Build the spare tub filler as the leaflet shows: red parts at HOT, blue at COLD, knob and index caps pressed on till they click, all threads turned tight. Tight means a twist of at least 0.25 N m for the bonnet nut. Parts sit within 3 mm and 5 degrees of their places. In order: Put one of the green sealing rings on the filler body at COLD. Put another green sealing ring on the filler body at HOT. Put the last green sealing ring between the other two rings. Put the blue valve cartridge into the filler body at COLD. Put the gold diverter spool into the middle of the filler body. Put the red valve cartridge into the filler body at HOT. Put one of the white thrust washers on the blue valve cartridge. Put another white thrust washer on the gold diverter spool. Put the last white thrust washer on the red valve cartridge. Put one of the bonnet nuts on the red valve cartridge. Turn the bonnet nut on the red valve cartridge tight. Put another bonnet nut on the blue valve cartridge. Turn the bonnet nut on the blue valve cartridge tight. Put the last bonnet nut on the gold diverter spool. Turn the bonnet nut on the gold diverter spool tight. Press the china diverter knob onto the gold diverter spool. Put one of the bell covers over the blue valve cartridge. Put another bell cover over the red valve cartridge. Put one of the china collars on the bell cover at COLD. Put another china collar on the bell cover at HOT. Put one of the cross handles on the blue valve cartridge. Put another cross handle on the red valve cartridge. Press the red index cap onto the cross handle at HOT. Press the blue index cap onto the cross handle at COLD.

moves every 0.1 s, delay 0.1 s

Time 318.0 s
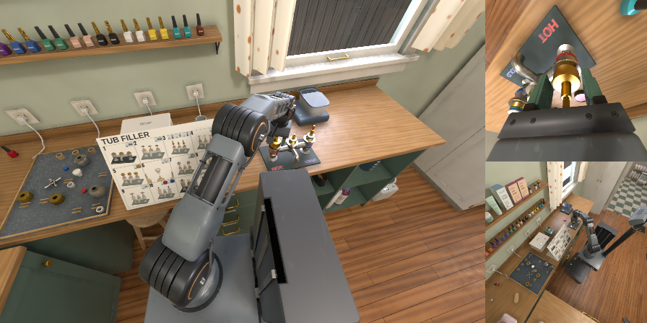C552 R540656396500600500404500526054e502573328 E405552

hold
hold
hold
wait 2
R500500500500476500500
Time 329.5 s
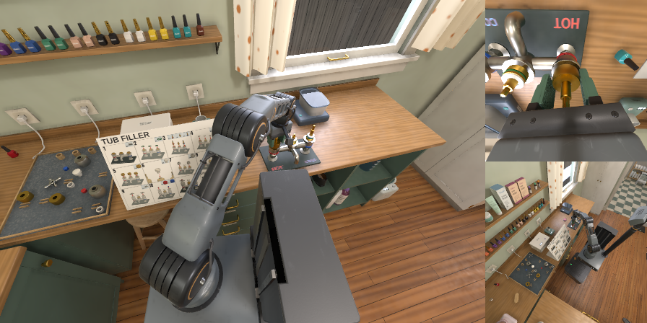C552 R540656397499600500410499456043e502573328 E405552

R500500500500502500500
hold
hold
hold
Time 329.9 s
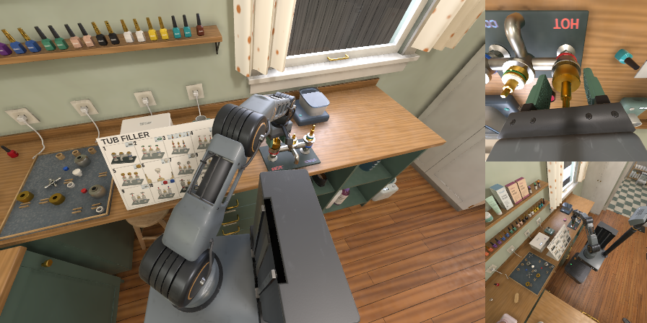C552 R540656397499600499409499458055e502574329 E405552

R500490500
R500479500
R500468500
R497463498500499500500
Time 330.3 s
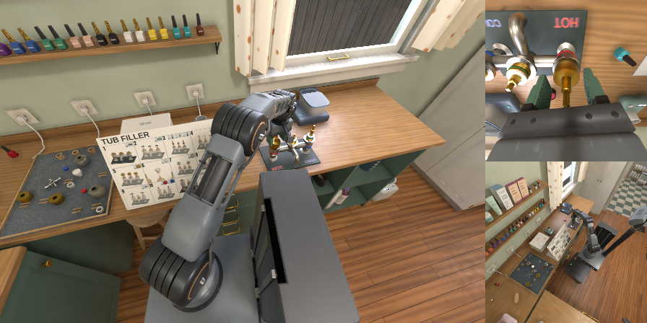C552 R540652397499600499409499458055e501572328 E405552

R487465492500494500500
R473472484500488500500
R460478477500482500500
R451481472500478500500
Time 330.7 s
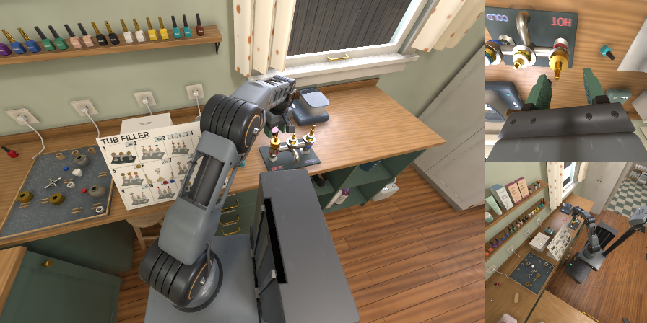C552 R534638393500600500413499450055e497562322 E405552

R447483468499476500500
R446484468499476500500
R446486469499476501500
R446487469499475501500
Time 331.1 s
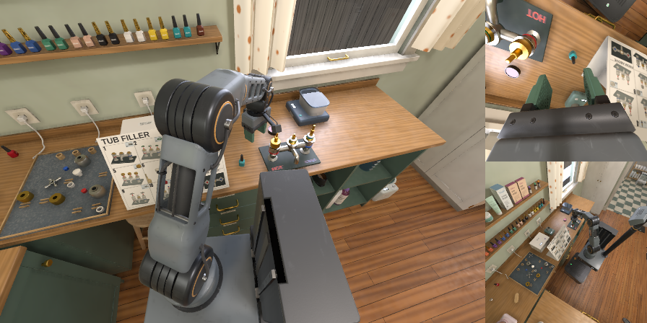C552 R513630381500600500435500424055e484547308 E405552

R445488470499475501500
R444490471500476500500
R442492472500476500500
R442494473499476501500
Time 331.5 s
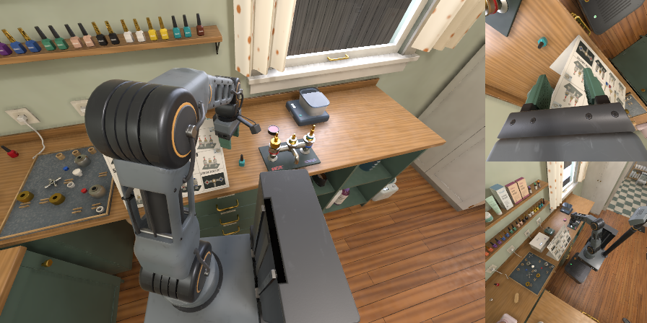C552 R489625368500600500466500406055e474539293 E405552

R442496474499476501500
R441497476499476501500
R440498476499476501500
R440500477500476500500
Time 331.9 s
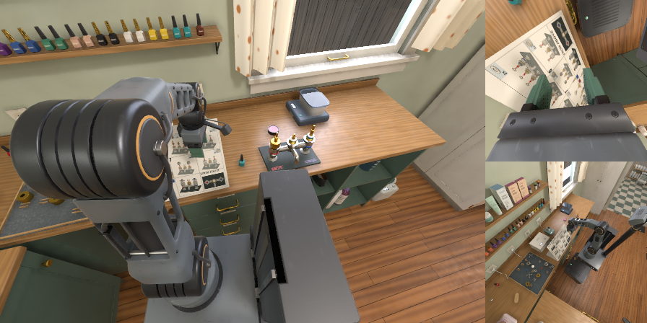C552 R468623358501600500496500400055e469537281 E405552

R440501477500476500500
R440501477499476501500
R441501478499477501500
R444501480500479501500
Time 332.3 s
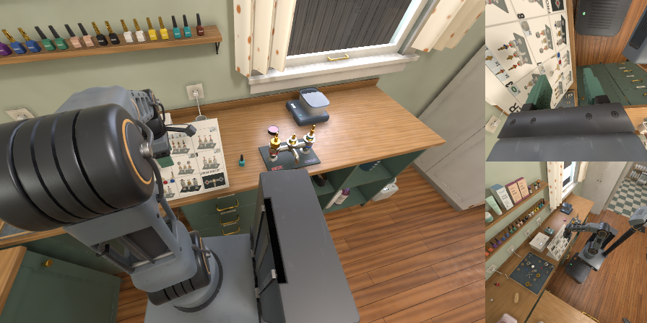C552 R439623348501600500535499406055e467536277 E405552

R453501483500482501500
R462500486499485501500
R473500490499489501500
R482501494500493501500
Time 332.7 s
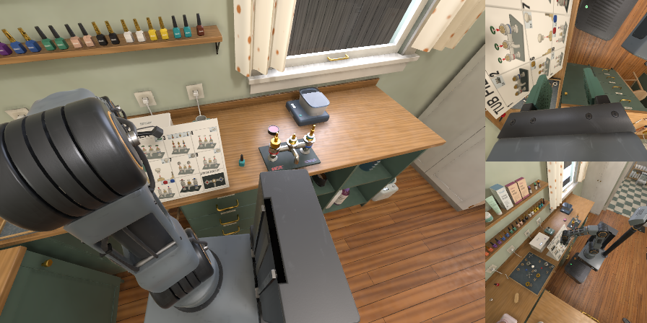C552 R421623341501600500557499418055e464536278 E405552

R491500497
R497500499
hold
hold
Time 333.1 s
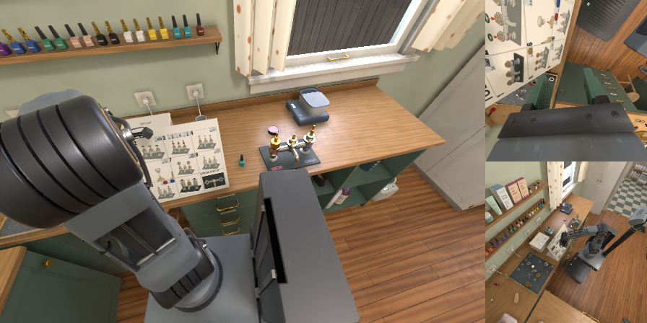C552 R415623338500600500564500423055e462537279 E405552

B503500500
B512500500
B525500499
B538500499
